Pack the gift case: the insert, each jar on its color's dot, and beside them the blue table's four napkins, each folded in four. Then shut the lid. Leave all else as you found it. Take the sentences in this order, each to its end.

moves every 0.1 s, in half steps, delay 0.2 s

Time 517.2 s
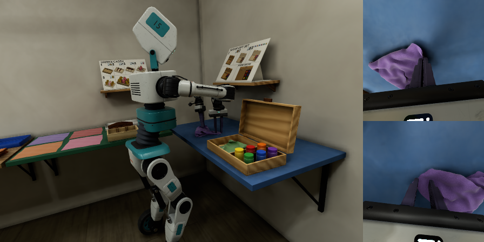C514 R563609584500600501400500496029e562529510 L538605616510597476540518590002e467508657

R499506498500500500495
hold
R499506498501500502496
hold
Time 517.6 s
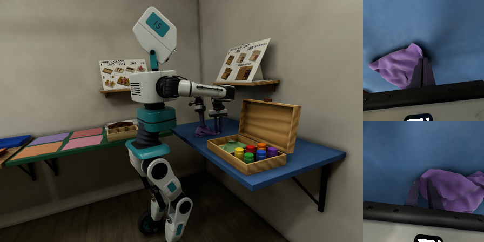C514 R563609584500600501400500496020e562529510 L538605616510597476540518590002e467508657

R499504498498500501496
hold
R499504498500500500493
R499504498500500500493
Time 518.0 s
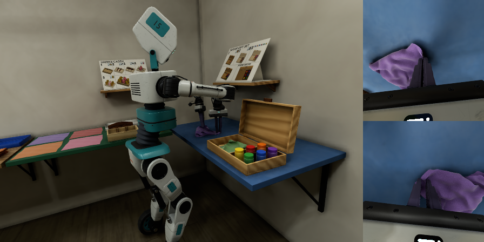C514 R562609584500600500400500495013e562529510 L538605616510597476540518590002e467508657

hold
R501506497
hold
hold
R501508497
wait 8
R501506497
hold
R501508497
hold
hold
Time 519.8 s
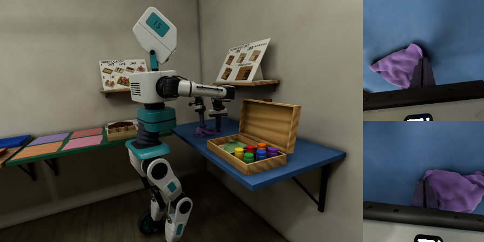C514 R562609584500600501400500495003e562529510 L537605616510597476540518590002e467508657

hold
hold
hold
hold
hold
hold
hold
hold
R501506497
hold
R501508497
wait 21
R501506497
hold
R501508497
hold
hold
hold
R497500495500502500500 L498494497501500502500
R494492490501506502500 L495486496504498503500
R490480487501512502495 L492478493506496503500
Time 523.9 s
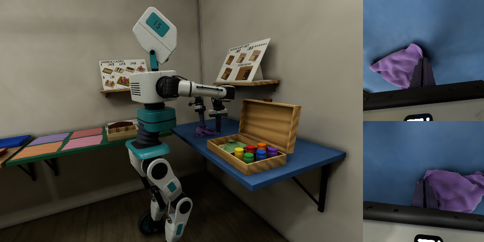C514 R562609584500600501400500496003e562529510 L537605616510597476540518590002e467508657

R487470485501514502500 L487472489506496503500
R482462480501518502500 L483462486507498505500e499462494
R479456475501520502500 L480458484507498505500e500458491
R478452473501520502500 L478456480506498503500e494462494
